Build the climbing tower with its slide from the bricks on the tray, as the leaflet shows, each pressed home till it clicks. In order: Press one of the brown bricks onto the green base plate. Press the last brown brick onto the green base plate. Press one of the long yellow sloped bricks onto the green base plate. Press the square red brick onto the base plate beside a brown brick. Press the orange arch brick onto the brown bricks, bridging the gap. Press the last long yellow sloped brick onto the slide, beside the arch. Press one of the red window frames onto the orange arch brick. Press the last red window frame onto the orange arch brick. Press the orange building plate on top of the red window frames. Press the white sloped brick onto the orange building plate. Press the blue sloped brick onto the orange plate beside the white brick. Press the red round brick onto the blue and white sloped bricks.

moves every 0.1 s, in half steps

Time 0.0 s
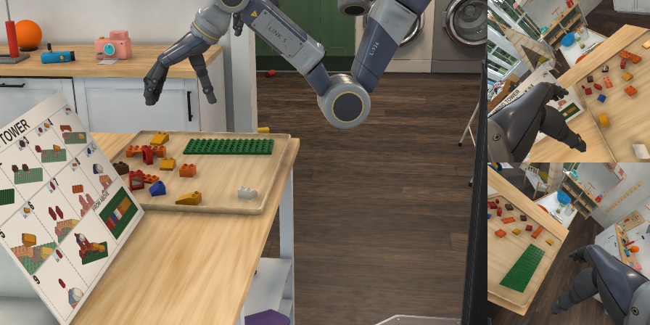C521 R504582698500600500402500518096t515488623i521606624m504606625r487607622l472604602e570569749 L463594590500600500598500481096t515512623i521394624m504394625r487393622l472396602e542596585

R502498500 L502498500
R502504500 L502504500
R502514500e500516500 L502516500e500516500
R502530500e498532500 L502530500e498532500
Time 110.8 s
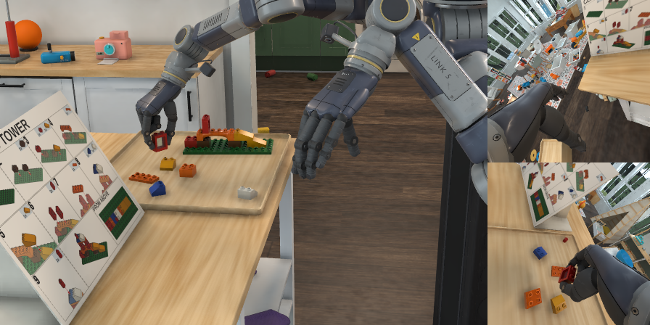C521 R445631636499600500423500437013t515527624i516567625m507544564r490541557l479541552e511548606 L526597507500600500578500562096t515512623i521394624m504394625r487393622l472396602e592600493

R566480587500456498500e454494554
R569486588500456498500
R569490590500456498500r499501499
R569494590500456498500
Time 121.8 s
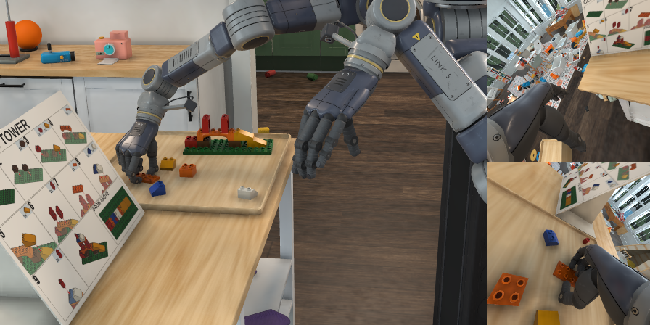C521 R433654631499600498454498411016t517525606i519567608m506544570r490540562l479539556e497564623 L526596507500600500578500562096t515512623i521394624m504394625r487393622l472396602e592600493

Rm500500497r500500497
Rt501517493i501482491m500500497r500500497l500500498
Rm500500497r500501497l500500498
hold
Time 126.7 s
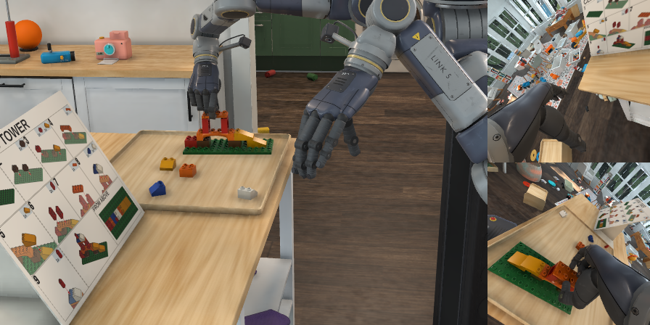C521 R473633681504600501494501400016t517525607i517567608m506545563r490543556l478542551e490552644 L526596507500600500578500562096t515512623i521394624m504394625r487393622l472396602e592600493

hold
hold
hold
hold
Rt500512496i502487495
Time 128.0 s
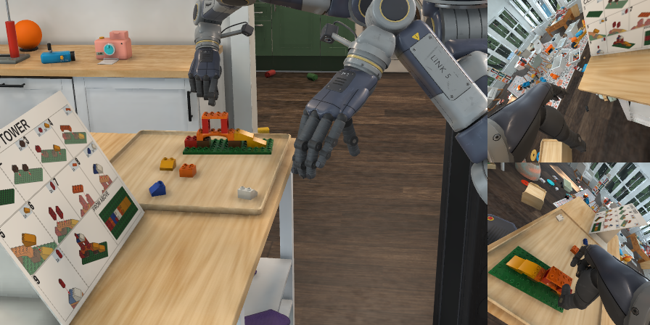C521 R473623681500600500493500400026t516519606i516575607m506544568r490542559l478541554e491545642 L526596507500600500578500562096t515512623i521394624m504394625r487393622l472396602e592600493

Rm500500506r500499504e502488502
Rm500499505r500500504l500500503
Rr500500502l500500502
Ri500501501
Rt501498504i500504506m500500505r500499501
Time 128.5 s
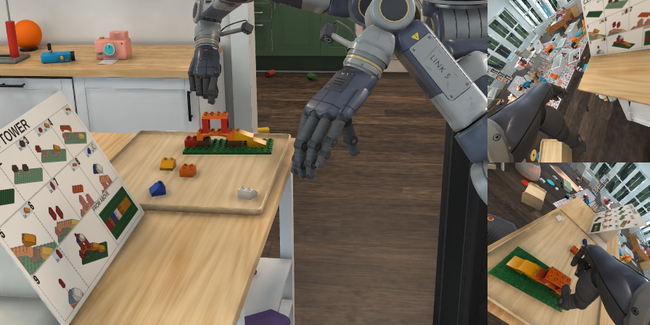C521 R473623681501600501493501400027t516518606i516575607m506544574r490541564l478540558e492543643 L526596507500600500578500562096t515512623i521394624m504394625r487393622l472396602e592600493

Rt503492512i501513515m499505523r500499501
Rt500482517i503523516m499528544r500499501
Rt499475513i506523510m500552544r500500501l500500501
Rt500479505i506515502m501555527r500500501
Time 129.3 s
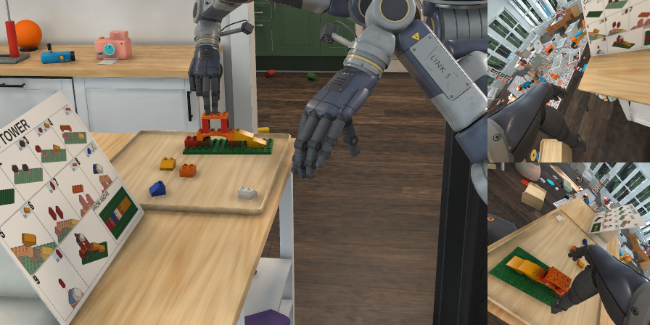C521 R473623681501600501493501400096t515488623i524605624m506606625r490540566l478540559e492543643 L526596507500600500578500562096t515512623i521394624m504394625r487393622l472396602e592600493

R504486489500496500500t500512501i500489501m500489500
R509476472500488500500t500516501i500484501
R516476446500478500500t500515501i500486501m500489500e521460463
R521482422498468500500t500512500i500488500m500488500e531454449
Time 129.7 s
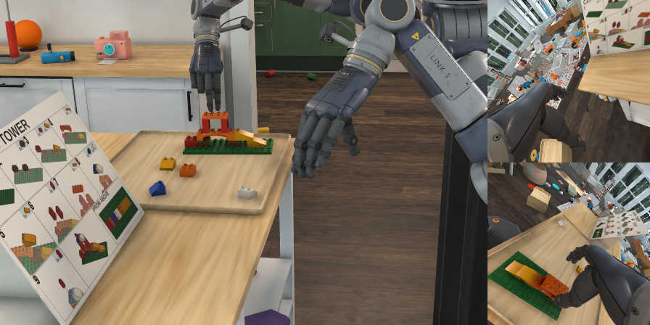C521 R474619675501600501502501400075t515503624i524591625m506595625r490540566l478540560e494538637 L526596507500600500578500562096t515512623i521394624m504394625r487393622l472396602e592600493

R524488407498462500500t500513500i500488500m500488500e537472429
R529494398500458500500t500512500i500489500m500488500e543486420
R528500396500456500500t500504500i500495500m500489500e547490421
R528506396500458500500t500503500i500496500m500495500e549494427
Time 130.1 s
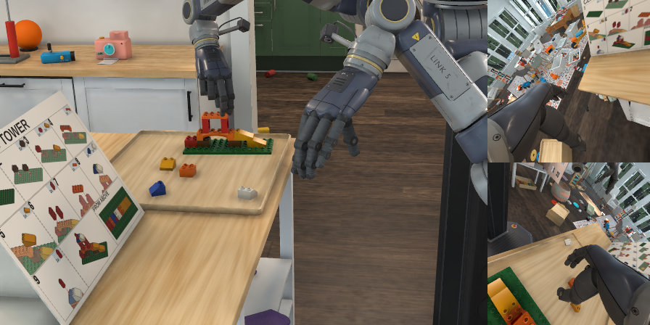C521 R480618653500600501533501406049t515515625i524578626m506580626r490540566l478540560e504534621 L526597507500600500578500562096t515512623i521394624m504394625r487393622l472396602e592600493

R529510398500458498500t500498500i500499500m500499500e552496433
R528514396498458498500t500508499i499494499m500497499r500500499l501500499e554510432
R527518399498458500500t500502500i500499500m500498500r500500501l501500500e555530430
R525522399498458500500t500508499i500496499m500495499r500500499l501500499e560538431
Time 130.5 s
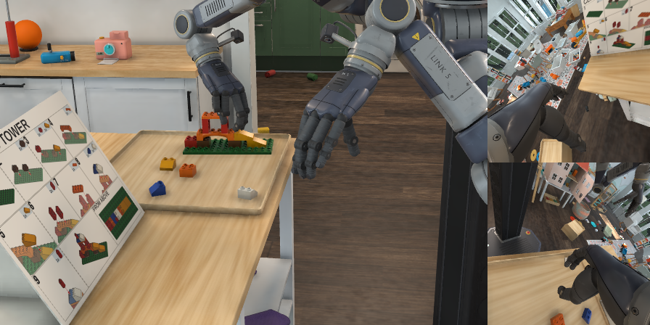C521 R486621630500600500561500421041t515519624i523574625m506576625r490540565l479540559e516536605 L526596507500600500578500562096t515512623i521394624m504394625r487393622l472396602e592600493

R527528401500458500500t500498500i500502500m500500501r500500501l500500501
R525536403500460500500t500498500i500502500m500501500
R524548416498464500500
R521554431498470500500
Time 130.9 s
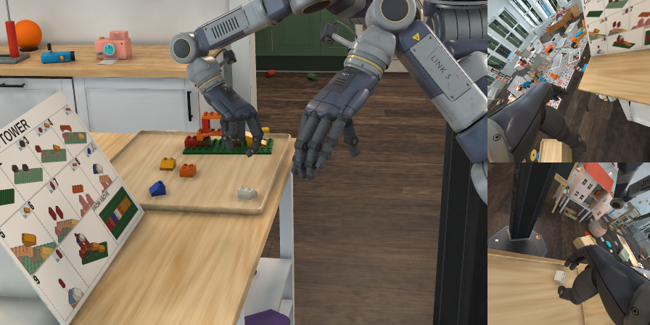C521 R491629608500600501582501443043t515518624i524576625m506576625r490540566l479539560e527543595 L526597507500600500578500562096t515512623i521394624m504394625r487393622l472396602e592600493

R513552454498480500500e510530488
R506546478
R501530496498498500500
R502518502
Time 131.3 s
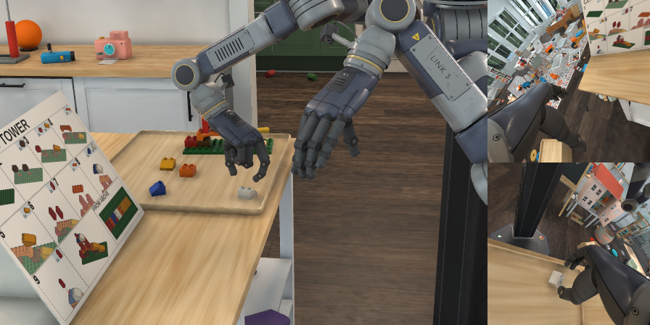C521 R492639601500600500587500451044t515518624i524576625m506576625r490540566l479539560e528549593 L526597507500600500578500562096t515512623i521394624m504394625r487393622l472396602e592600493

R503508504
R500504502500500500500
R500502502
hold
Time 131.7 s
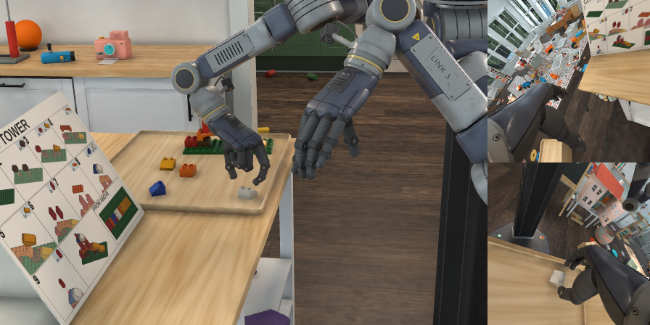C521 R492641601500600500587500451044t515518624i524576625m506576625r490540566l479539560e528550593 L526597507500600500578500562096t515512623i521394624m504394625r487393622l472396602e592600493

hold
hold
hold
R502508502
R504518499
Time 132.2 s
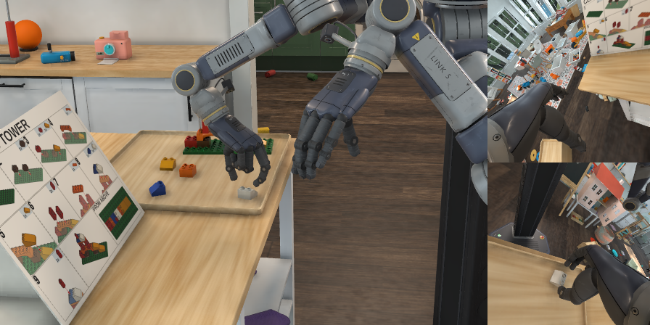C521 R493642601500600500587500451044t515518624i524576625m506576625r490540566l479539560e528551593 L526597507500600500578500562096t515512623i521394624m504394625r487393622l472396602e592600493

R502530500
R500534502
R503528504
R502514502
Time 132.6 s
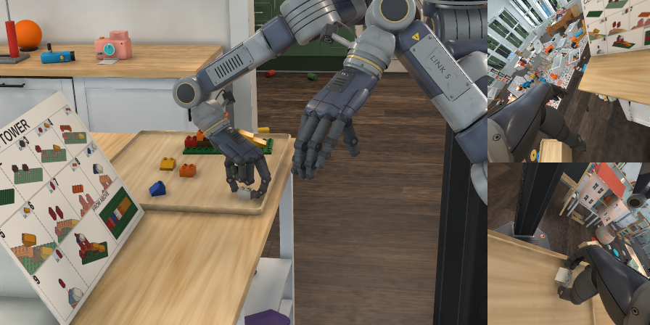C521 R493648601500600500587500451044t515518624i524576625m506576625r490540566l479539560e527555593 L526597507500600500578500562096t515512623i521394624m504394625r487393622l472396602e592600493

R500506502
hold
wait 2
R502498502t500505500i500495500m500495500
hold
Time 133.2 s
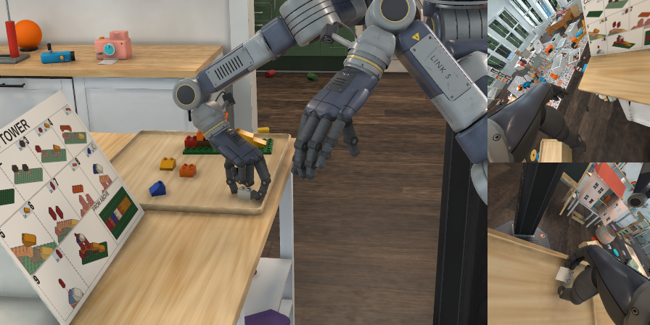C521 R493649601500600500587500451042t515518624i524575625m506576625r490540566l479539560e527556593 L526597507500600500578500562096t515512623i521394624m504394625r487393622l472396602e592600493

Rm500495500
Rt500504500i500496500m500495500
Ri500496500m500495500
Rt500503500i500496500m500495500
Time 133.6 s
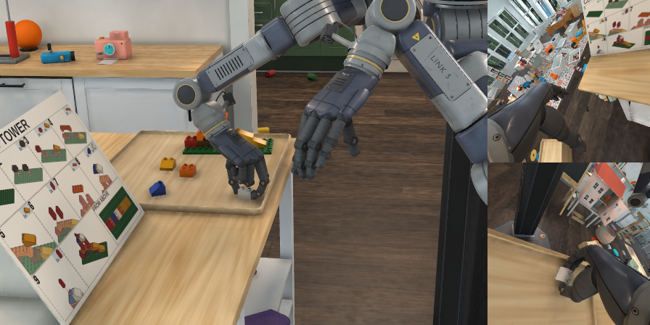C521 R493649601500600500587500451031t515524624i524569625m506569625r490540566l479539560e527556593 L526597507500600500578500562096t515512623i521394624m504394625r487393622l472396602e592600493

Rt500499500i500496500m500498500
Rt500501500i500501500
Rt501516496i499494498m500493497r500500498l500500498
Rt503531490i498488496m499487494r500500497
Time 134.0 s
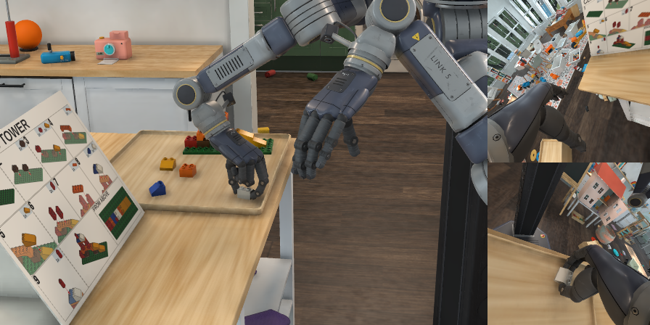C521 R493649601500600500587500451029t515524624i524568625m506567625r490540566l479540560e527556593 L526597507500600500578500562096t515512623i521394624m504394625r487393622l472396602e592600493

Rt504538484i498481494m499482492l501500497
Rt504536485r500500497
R500488502t503536485i498480494m499481492r500500497l501501498e496488503
R501472504500502500500r500500497l500500498
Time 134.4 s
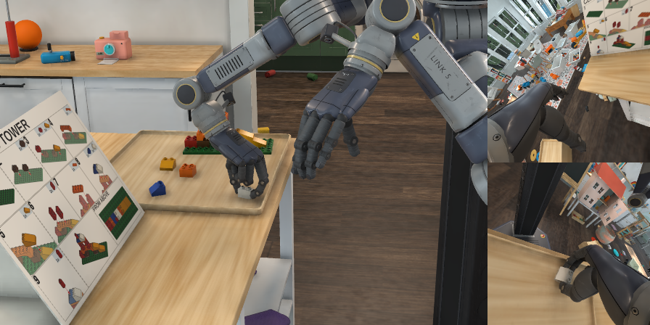C521 R493648601500600500587500451026t516526624i524567625m506567625r490540562l479540556e527555593 L526597507500600500578500562096t515512623i521394624m504394625r487393622l472396602e592600493

R499450515500506500500r500500497l500500498
R496432531500512500500
R492426551500520500500r500501497l500501498e491452514
R488432572500528500500e478454523
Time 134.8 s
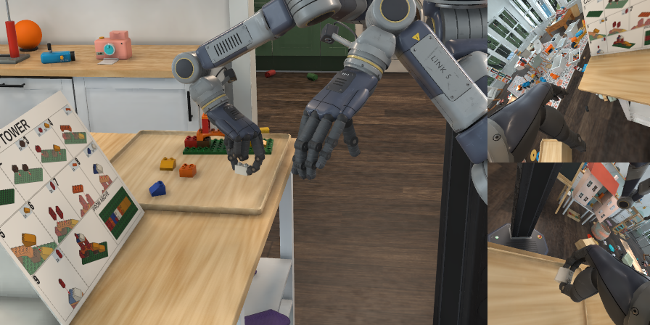C521 R491635607500600500582500443026t515526624i524566625m506566625r490540559l479540554e527546594 L526597507500600500578500562096t515512623i521394624m504394625r487393622l472396602e592600493

R485442589500534500500e465464531
R484452595500538498500t504537484r500501498l500501498e458476535
R483460597500540500500e451482542
R481466598500540500500e448484547
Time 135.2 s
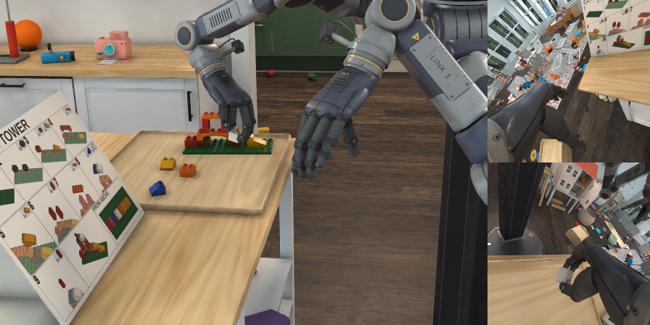C521 R488624627500600500563500423026t515526624i524566625m506566625r490542557l478542552e518539602 L526596507500600500578500562096t515512623i521394624m504394625r487393622l472396602e592600493

R481472600500540500500r499501499e444494554
R484478601502540500500e445494560
R484482601502540500500e448474576
R482486602500540500500e449474584
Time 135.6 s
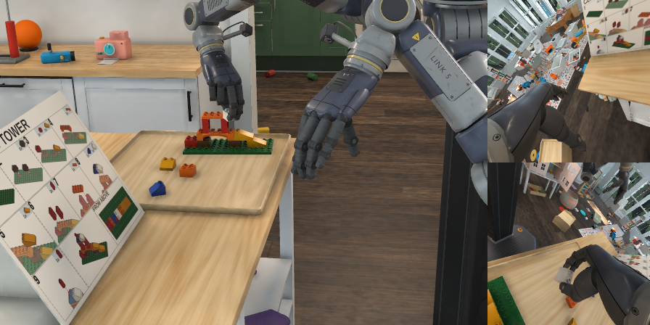C521 R484618649500600500537500407026t515526624i524566625m506566625r490542556l478542551e506536616 L526597507500600500578500562096t515512623i521394624m504394625r487393622l472396602e592600493

R482490602500542500500e451496581
R482494602500542500500e456508576
R483500597502538500500e462512575
R485508589502534500500
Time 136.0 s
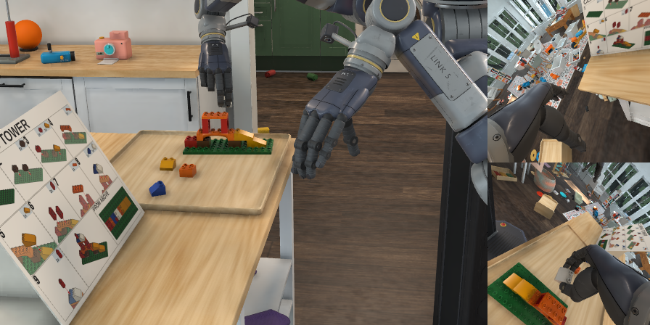C521 R479617671501600500507500400026t515526624i524566625m506566625r490542556l478542551e496536634 L526596507500600500578500562096t515512623i521394624m504394625r487393622l472396602e592600493

R487516568500528502500
R493522544500518502500
R498522523500510500500
R500516508
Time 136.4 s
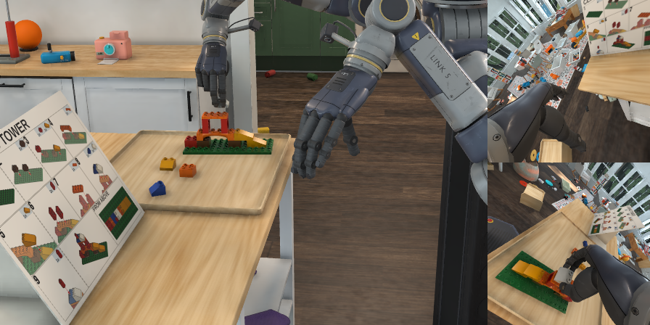C521 R477622681500600499491499400026t515526624i524566625m506566625r490542556l478542551e492540643 L526596507500600500578500562096t515512623i521394624m504394625r487393622l472396602e592600493

R500510502
R502506500
hold
hold
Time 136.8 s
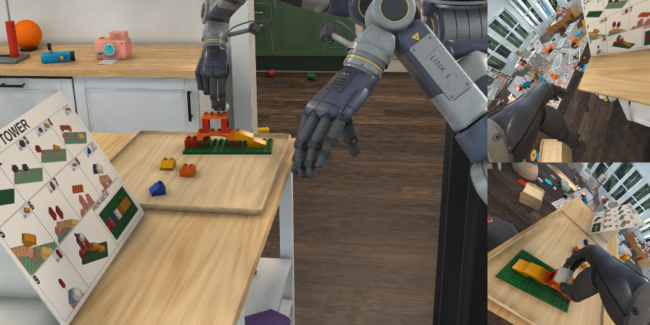C521 R477623681500600500491500400026t515526624i524566625m506566625r490542556l478542551e492541643 L526596507500600500578500562096t515512623i521394624m504394625r487393622l472396602e592600493

hold
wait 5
R498506498500498500500
R495512497500496498500
R495512497
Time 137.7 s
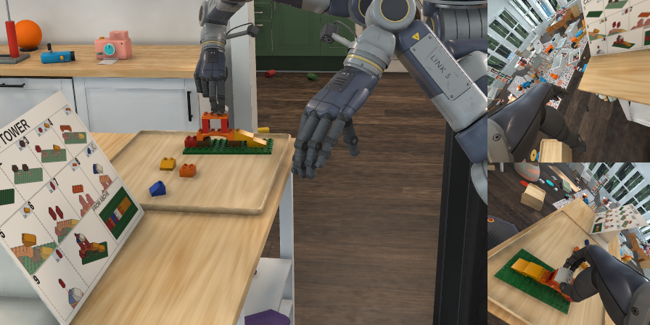C521 R476625681501600500493500400026t515526624i524566625m506566625r490542556l478542551e492543643 L526596507500600500578500562096t515512623i521394624m504394625r487393622l472396602e592600493

R498510498
R500510500
R502512502500498502500e499502504
R502516502
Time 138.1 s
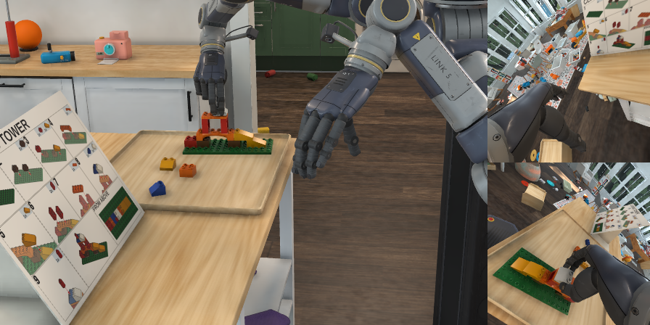C521 R476626681501600500493500400025t515526624i524566625m506566625r490542556l478542551e491543644 L526596507500600500578500562096t515512623i521394624m504394625r487393622l472396602e592600493

R502520502500500502500
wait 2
R500516502500500500500
hold
R500514502t503529490i498486496m500486495r500501500
R500508502t501510498i499495499m500495499r500501500
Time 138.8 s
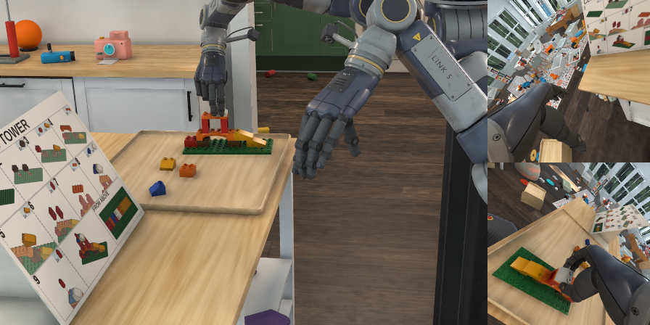C521 R476627681499600500493500400026t515526624i524566625m506566625r490542556l478542551e491543644 L526597507500600500578500562096t515512623i521394624m504394625r487393622l472396602e592600493

R500502502t500499500i500501500m500501500r500499500
R502500502t500498500i500502500m499502500r500499500
R503496504t500497500i500503500m500503500
R502480502t500497500i500504500m500504500
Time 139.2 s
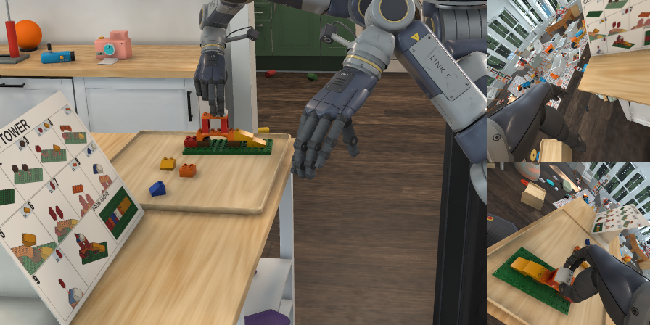C521 R476626681500600500493500400031t515523624i524569625m506569625r490542556l478542551e492543643 L525597507500600500578500562096t515512623i521394624m504394625r487393622l472396602e592600493

R502462498t500493500i500508500m500508500r500500503l500499501
R492452479500496500500t500495500i500506500m500506500r500499504l501497503e514468477
R481450455500492500500r500499507l501498505e520464465
R469460429500488500500l500499503e524472448
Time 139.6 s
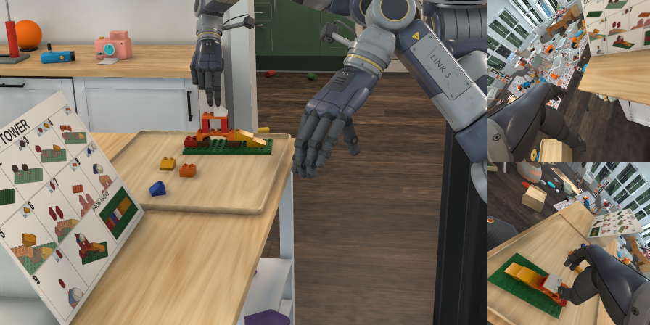C521 R474617676500600500496500400044t515517624i524576625m506576625r490541560l479539554e494537639 L526596507500600500578500562096t515512623i521394624m504394625r487393622l472396602e592600493

R459476408500486500500r500500504l500500502e527484442
R453492397500484500500l500500502e525494444
R452504395500484500500r500500502e522504449
R454512395500482500500e518512456
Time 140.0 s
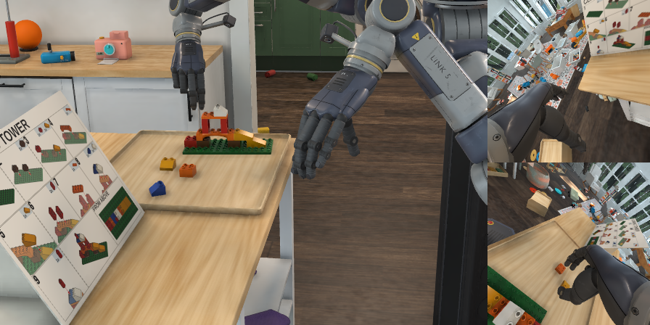C521 R463614654500600500508500400044t515517624i524576625m506576625r490541565l478539557e500535626 L526596507500600500578500562096t515512623i521394624m504394625r487393622l472396602e592600493

R455518397498482500500l501500502e513518465
R455526399498484500500r500500501e507526472
R456534401500484500500e504532477
R456542403500484502500e497540484
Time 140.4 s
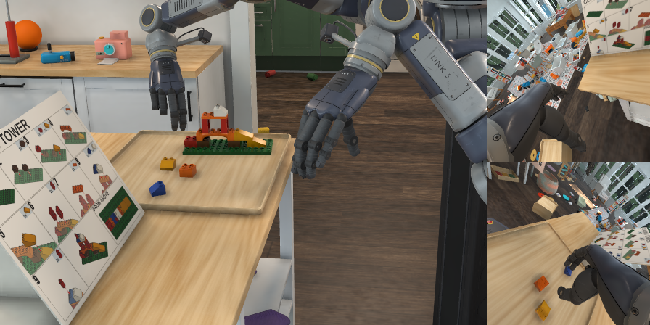C521 R453620631501600501521500402044t515517624i524576625m506576625r490541566l479539559e502540620 L526596507500600500578500562096t515512623i521394624m504394625r487393622l472396602e592600493

R459548408498486502500e492550491
R463556420498488502500e488554500
R471562438498490500500
R483556465498494500500
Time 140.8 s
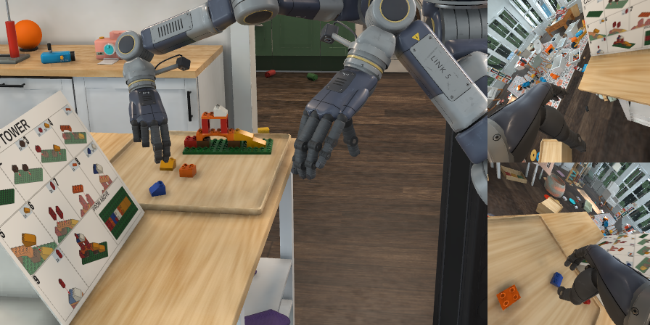C521 R445632613501600501530500405044t515517624i524576625m506576625r490541566l479539559e500552619 L526597507500600500578500562096t515512623i521394624m504394625r487393622l472396602e592600493

R493546487
R500530498
R502516502
R501508504
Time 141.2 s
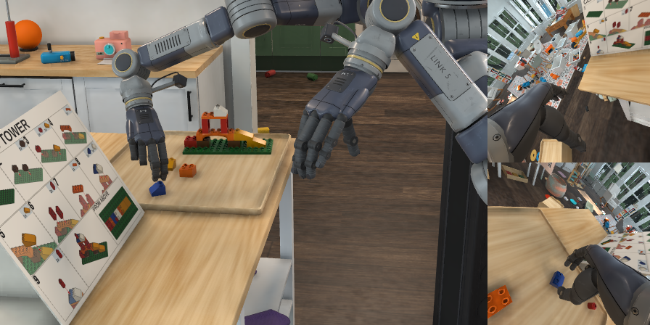C521 R444640610501600500531500405044t515517624i524576625m506576625r490541566l479539559e499557620 L526596507500600500578500562096t515512623i521394624m504394625r487393622l472396602e593600493

R501506504
hold
hold
hold
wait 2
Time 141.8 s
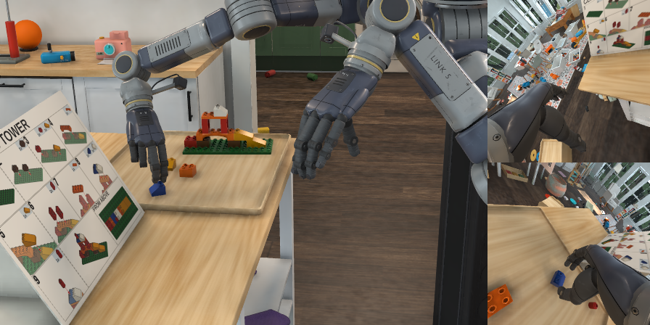C521 R444641611500600500531500405044t515517624i524576625m506576625r490541566l479539559e498558620 L526597507500600500578500562096t515512623i521394624m504394625r487393622l472396602e593600493

R503498504
hold
hold
hold
R502508502
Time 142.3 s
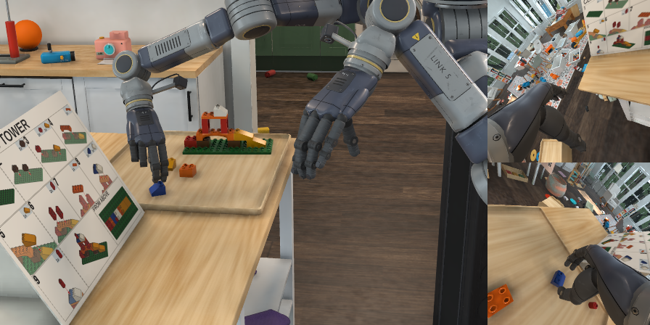C521 R444640611500600500531500405044t515517624i524576625m506576625r490541566l479539559e499558620 L526597507500600500578500562096t515512623i521394624m504394625r487393622l472396602e593600493

R502520502500498500500
R500530502
R500534502
R502526502
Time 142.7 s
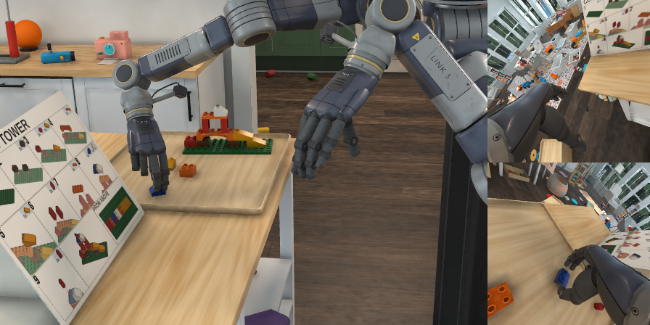C521 R444646611501600500532500405044t515517624i524576625m506576625r490541566l479539559e498562621 L526597507500600500578500562096t515512623i521394624m504394625r487393622l472396602e593600493

R502516502
hold
hold
hold
Rt500505500i500495500m501495500
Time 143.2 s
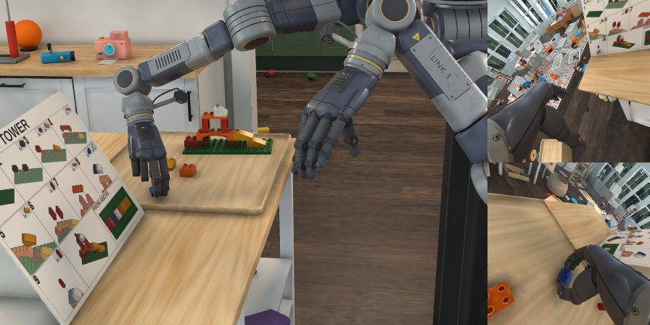C521 R444649611500600500532500405044t515517624i524576625m506576625r490541566l479539559e498564622 L526597507500600500578500562096t515512623i521394624m504394625r487393622l472396602e593600493

hold
Ri500495500m500495500
Rt500504500i500495500m500495500
Ri500495500m500495500
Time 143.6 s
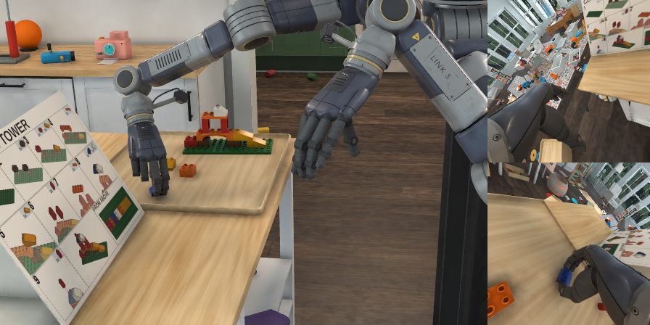C521 R444649611500600500532500405033t515522624i524570625m506570625r490541566l479539559e498564622 L526597507500600500578500562096t515512623i521394624m504394625r487393622l472396602e593600493

Rt500504500i500495500m500495500
Rt500499500i500494500m500495500
Rt500507499i500496499m500497499
Rt502523494i499490497m499491496r500500497l500500498
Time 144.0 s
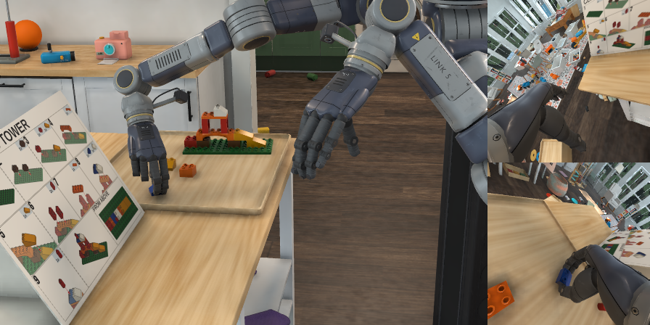C521 R444648610500600500532500405029t515522624i524565626m507566626r490541566l479539559e498564622 L526597507500600500578500562096t515512623i521394624m504394625r487393622l472396602e593600493

Rt504537486i498485494m499486493
R503488504t504539484i497483493m499483492r500500497l501500497
R503468505t504539484i497480493m499481492r500500497
R507442517500502502500t504538484r500500497l501501498
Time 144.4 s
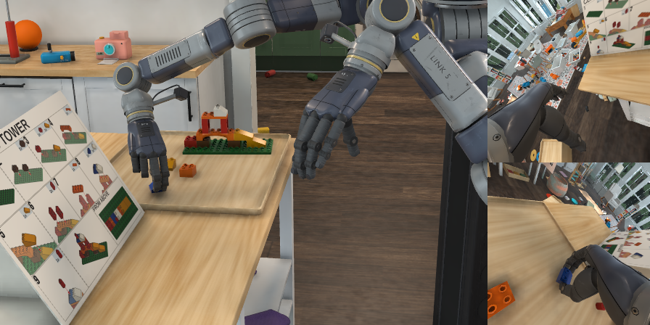C521 R444646611500600500532500405026t515526624i523566625m506566625r490541563l479539556e498562621 L526597507500600500578500562096t515512623i521394624m504394625r487393622l472396602e593600493

R514422538500506502500r500500497l500500498
R523414563500510500500r500500497l500500498e509434494
R532422587500514498500e504436507
R537436605500518498500r500501497l500501498e501448514
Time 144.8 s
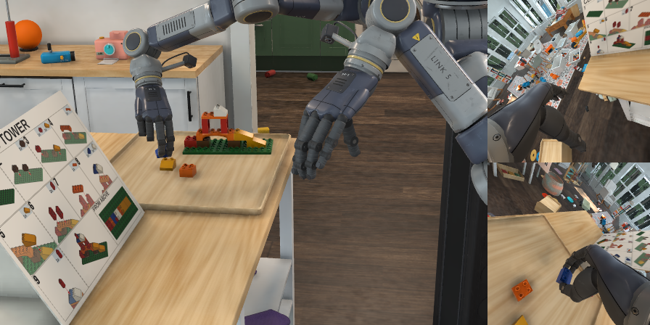C521 R448628623499600500525500403026t515526624i524566625m506566625r490540559l479539554e500548619 L526597507500600500578500562096t515512623i521394624m504394625r487393622l472396602e592600493

R539450615500518500500e495460524
R540460618500518500500e488470533
R540468620500520498500r500501498l500501499e484480540
R540476620502520498500e479488549
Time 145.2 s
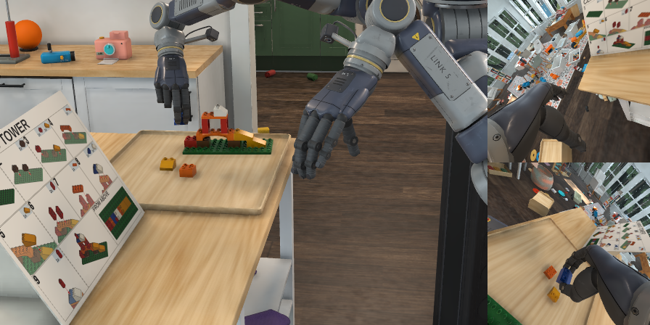C521 R457619649499600500510500401026t515526624i524566625m506566625r490541557l479541552e499540625 L526597507500600500578500562096t515512623i521394624m504394625r487393622l472396602e593600493

R542484620502520498500e476494556
R542492618500518500500e476500562
R539502613500518500500e475510566
R532514589500514500500e479516557
